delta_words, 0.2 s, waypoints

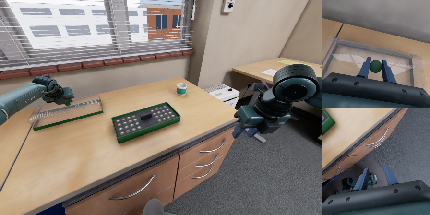R 274 311 278, 1 98 21, 100 -2 5, 41. L -534 373 578, -30 75 59, 89 1 45, 31. Base. Head -3 36. Camera 1204, 0 59 81, 100 0 0

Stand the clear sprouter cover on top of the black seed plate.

R right 0 L right 6 up 21 near 1 tipaway 0 close 31 B500500500
